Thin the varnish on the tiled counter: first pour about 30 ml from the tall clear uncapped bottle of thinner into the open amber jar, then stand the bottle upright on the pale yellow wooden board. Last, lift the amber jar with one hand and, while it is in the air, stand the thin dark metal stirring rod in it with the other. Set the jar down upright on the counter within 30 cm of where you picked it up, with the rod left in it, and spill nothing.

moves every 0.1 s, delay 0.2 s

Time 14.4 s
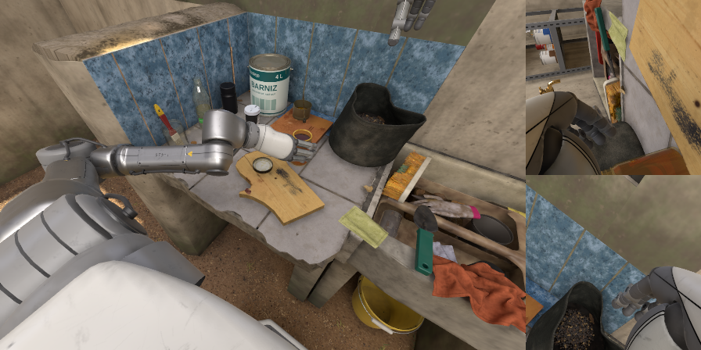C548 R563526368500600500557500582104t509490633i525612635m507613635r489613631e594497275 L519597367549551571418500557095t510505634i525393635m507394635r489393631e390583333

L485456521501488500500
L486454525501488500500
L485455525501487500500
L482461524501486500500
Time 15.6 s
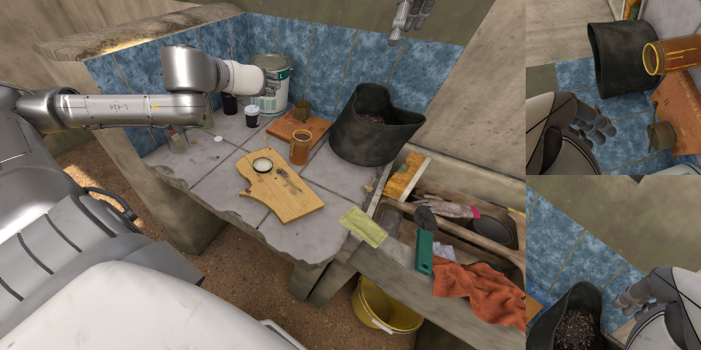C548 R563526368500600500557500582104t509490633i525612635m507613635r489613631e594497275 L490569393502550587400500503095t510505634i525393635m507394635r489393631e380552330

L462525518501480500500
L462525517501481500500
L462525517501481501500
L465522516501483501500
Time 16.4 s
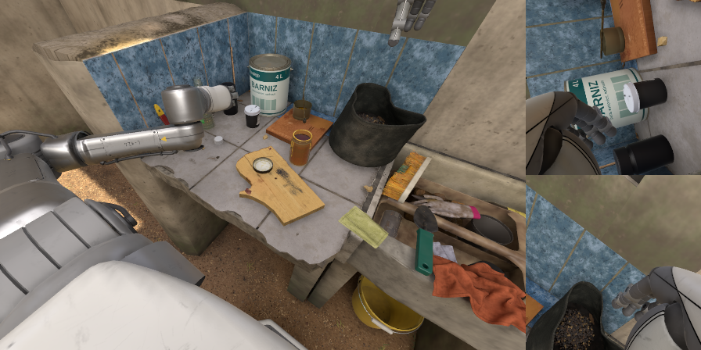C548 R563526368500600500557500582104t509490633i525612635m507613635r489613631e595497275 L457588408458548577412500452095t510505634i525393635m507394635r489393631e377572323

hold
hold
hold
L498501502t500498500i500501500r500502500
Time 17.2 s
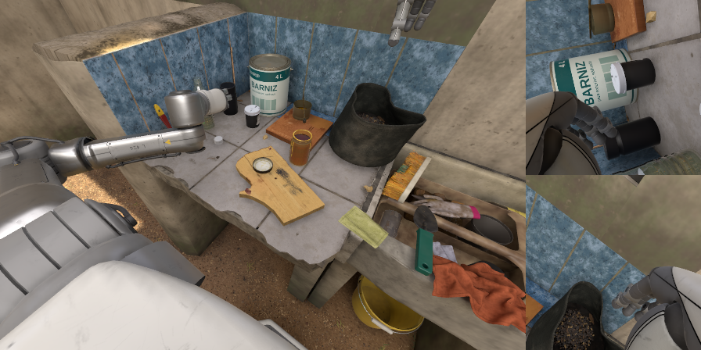C548 R563526368500600500557500582104t509490633i525612635m507613635r489613631e594497275 L452592412452548574416499446090t510501634i525395636m507395635r489394631e378575322

L486514520t500498500i500501500r500502500
L488511518t500498500i500503500m500505500r500504500
L490508514i500501500m500501500
L494505508t500490500i500506500m500503500
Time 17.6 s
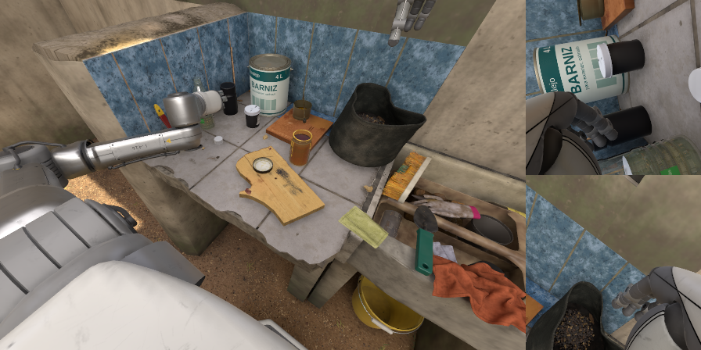C548 R563526368500600500557500582104t509490633i525612635m507613635r489613631e595497275 L446598421452548574416499446082t511497634i525398636m507397635r489398631e378577321

L497502504t500500499i500500499
L498500501t500499500i500501500
Lt499505500i500499500
hold
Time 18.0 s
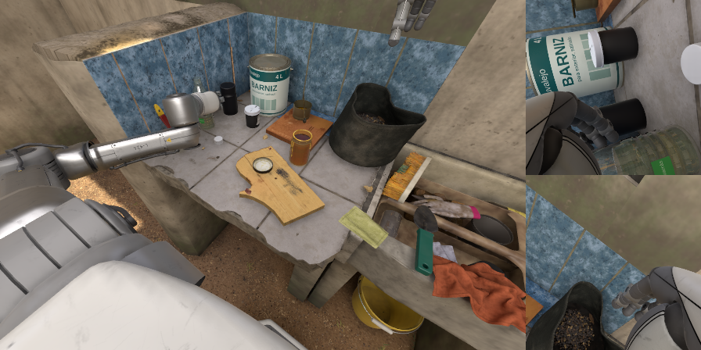C548 R563526368500600500557500582104t509490633i525612635m507613635r489613631e595497275 L444600425452548574416499446076t511493634i525401635m507401635r489401631e378579321

Lt500499500i500501500m500502500r500502500
Li500504500m500505500r500505500
Lm500505500r500505500
Lt501497500i500504500m500505500r500505500
Li500504500m500505500r500505500
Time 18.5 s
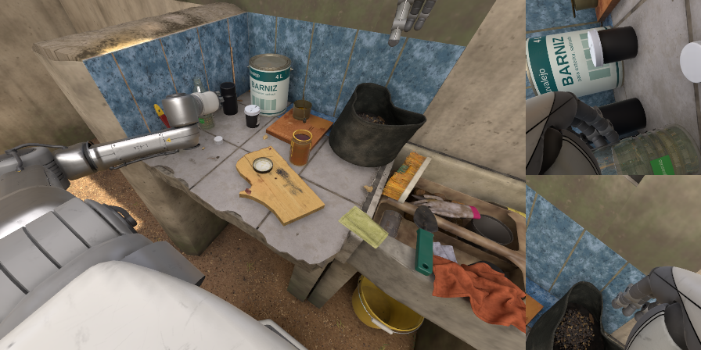C548 R563526368500600500557500582104t509490633i525612635m507613635r489613631e595497275 L444600425452548574416499446074t511494634i525404636m507404635r489404631e378579321

Lt501497500i500504500m500505500r500505500
Lt501497500i500504500m500500499r500505500
Lt501496500i500504500m500499500r500505500
Lt501496500i500504500m500498500r500505500
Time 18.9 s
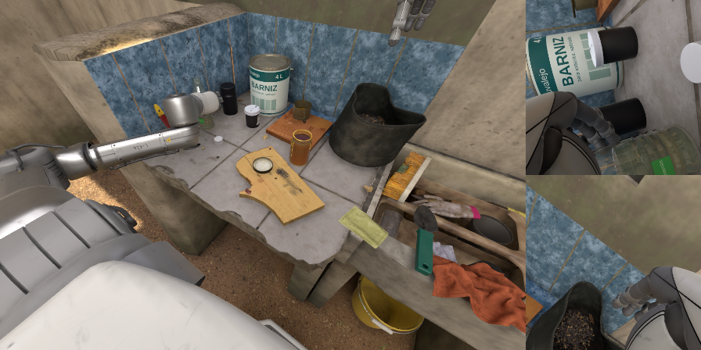C548 R563526368500600500557500582104t509490633i525612635m507613635r489613631e595497275 L444600425452548574416499446066t512491634i525409636m507410635r489410631e378579321

Lt501496500i500505500r500499500
Lt500501500i500500499r500501500
Lt500492500i500503500m500503500
Lt501484498i499508499m500505499
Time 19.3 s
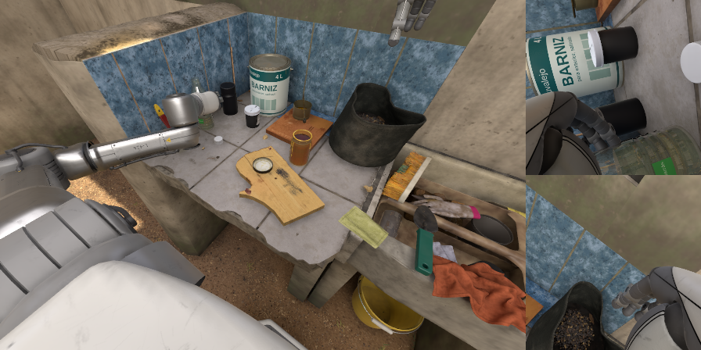C548 R563526368500600500557500582104t509490633i525612635m507613635r489613631e594497275 L444600425452548574416499446062t512488634i525412636m507408635r489413631e378579321

Lt501478497i499512499m500507499r500503500
Lt501481497r500504499
Lt501479496i499516498m500507499r500505499
Lt501480497i499516498
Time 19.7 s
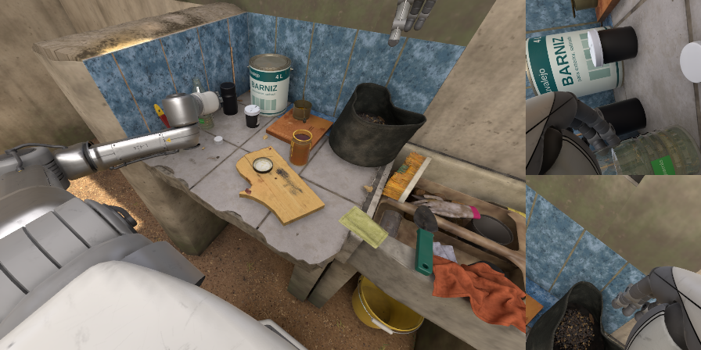C548 R563526368500600500557500582104t509490633i525612635m507613635r489613631e595497275 L444600425452548574416499446056t513484634i525412635m507411635r489413632e378579321

Lt501480497i499516498m500506500r500504500
Lt500480497r500504500
L501498498t500480497r500504500
L501494498t500480496
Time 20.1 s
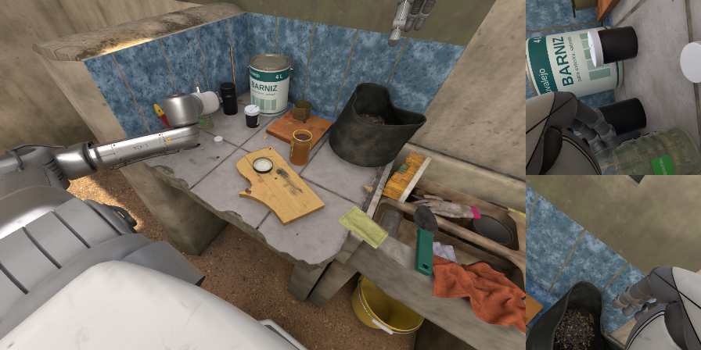C548 R563526368500600500557500582104t509490633i525612635m507613635r489613631e595497275 L444600425452548574416499446051t513482634i525415635m507415635r489416631e378579321

L501490497501501500500t500480496r500504500
L504485494502503501500t500480496
L508484490502505503500t500481496r500504499
L513484485503507506500t499481496r500505499
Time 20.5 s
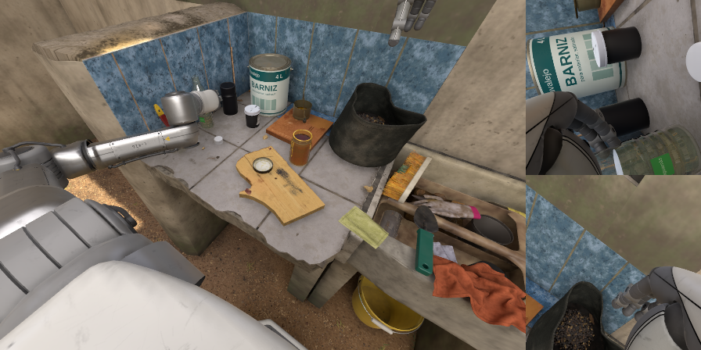C548 R563526368500600500557500582104t509490633i525612635m507613635r489613631e595497275 L444598424453547575415500447050t513482634i525416635m507415635r489417631e378578321

L517487481504509508500t499481496
L520492478505512509500t499481496r500504500
L521495477506513510500t499481496
L522497477505514511500t499481496
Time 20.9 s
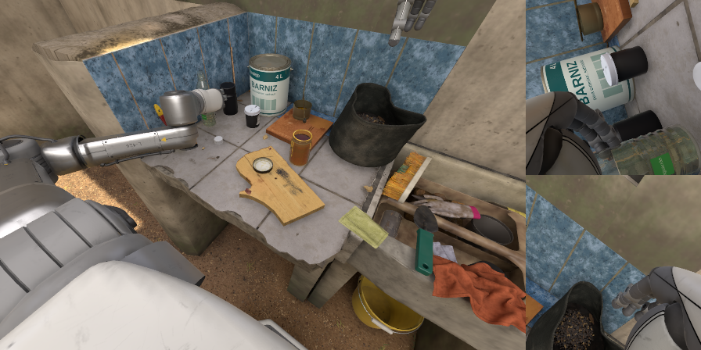C548 R563526368500600500557500582104t509490633i525612635m507613635r489613631e595497275 L450593418458539582410494457049t513482634i525416635m507416635r489417631e376573320

L523497479505514512500t499481496
L524497480504514512500t499481496r500505499
L523498482503513512500t498481497
L523498484503513512500t498481497
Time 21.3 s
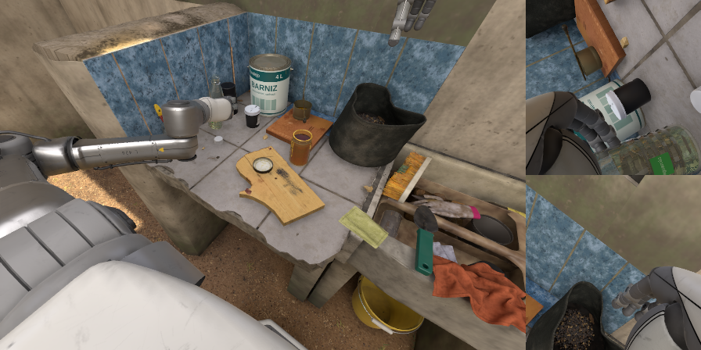C548 R563526368500600500557500582104t509490633i525612635m507613635r489613631e595497275 L460591410470527592405481475049t513482634i525416635m507416635r489417632e374569319

L524499484503513512500t498481496
L524499485502513512500t498480496
L524499486501512513500t498480496m500503499
L524500487501512514500t498481496
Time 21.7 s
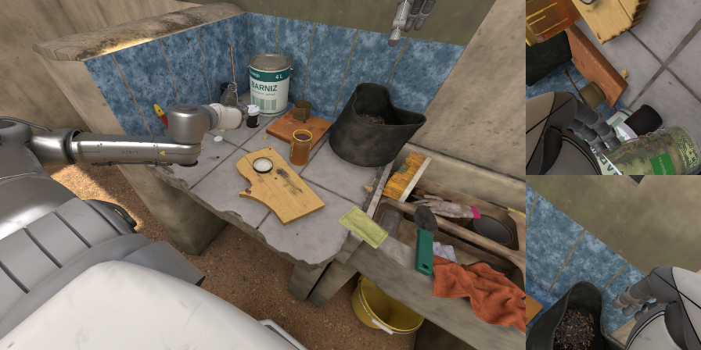C548 R563526368500600500557500582104t509490633i525612635m507613635r489613631e595497275 L469591405482519596406467489049t513482634i525416635m507416635r489418632e375563323

L524500488501512514500t498481496
L524500489501512514500t498481496
L524500489500511514500t497481496i500513498
L524500490499511515500t497481496
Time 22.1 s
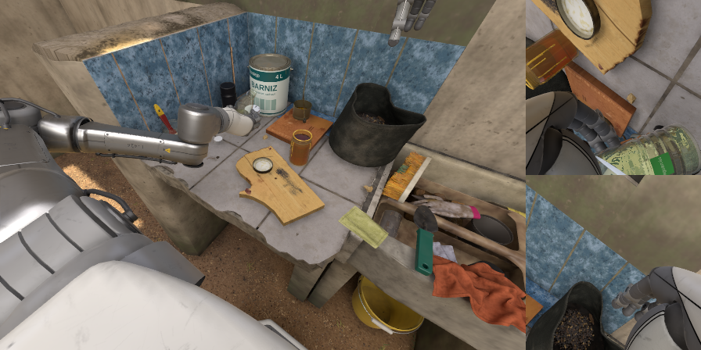C548 R563526368500600500557500582104t509490633i525612635m507613635r489613631e594497275 L481592399497515599415447505049t513482634i525416635m507416635r489418631e380557329

L523500491499510515500t497481496
L523500492499510515500t497481496
L522501493498509516500t497481496
L520500494498509516500t497481496
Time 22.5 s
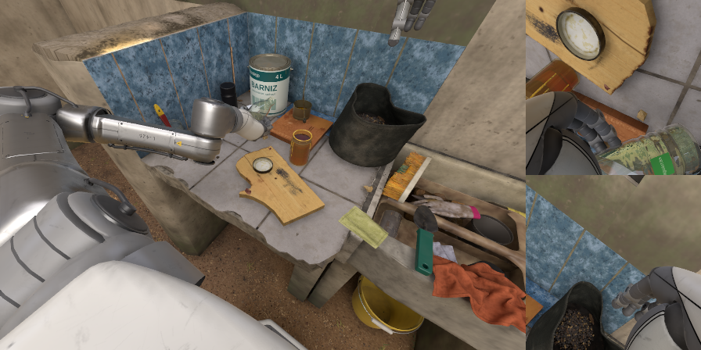C548 R563526368500600500557500582104t509490633i525612635m507613635r489613631e594497275 L490592396508516598428432516049t513482634i525416635m507416635r489418631e386555336

L519500494498509516500t497481496
L516499495499508516500t497481496
L513498495500507517500t497481496
L508498496500505517500t496481496
